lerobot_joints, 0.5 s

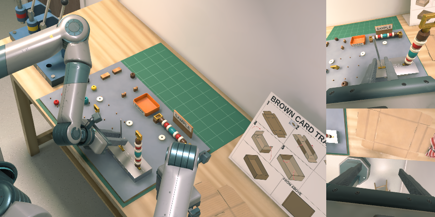R joints 111 74 -88 116 -74 107 -135, 463 -440 272, 0 0 -100, 0 -100 0, 128. L joints 99 3 -117 130 -136 101 138, 538 -10 100, 77 7 -64, 8 -100 0, 25. Torso joints 675. Base. Camera -8 -986 1480, 40 54 -74, 84 -54 5
{"right_j1.pos": 111.3, "right_j2.pos": 73.6, "right_j3.pos": -87.9, "right_j4.pos": 116.1, "right_j5.pos": -74.2, "right_j6.pos": 107.3, "right_j7.pos": -134.9, "right_grip.pos": 100, "left_j1.pos": 98.8, "left_j2.pos": 2.7, "left_j3.pos": -117.1, "left_j4.pos": 130.4, "left_j5.pos": -136.2, "left_j6.pos": 101.3, "left_j7.pos": 137.7, "left_grip.pos": 20, "t1.pos": 674.6, "forward.pos": 0.0, "left.pos": 0.0, "turn_left.pos": 0.0}

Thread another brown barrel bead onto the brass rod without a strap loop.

{"right_j1.pos": 111.3, "right_j2.pos": 73.6, "right_j3.pos": -87.9, "right_j4.pos": 116.1, "right_j5.pos": -74.2, "right_j6.pos": 107.4, "right_j7.pos": -134.9, "right_grip.pos": 100, "left_j1.pos": 98.7, "left_j2.pos": 1.4, "left_j3.pos": -115.7, "left_j4.pos": 133.2, "left_j5.pos": -134.1, "left_j6.pos": 104.5, "left_j7.pos": 140.2, "left_grip.pos": 21, "t1.pos": 674.6, "forward.pos": 0.2, "left.pos": -0.1, "turn_left.pos": 0.0}
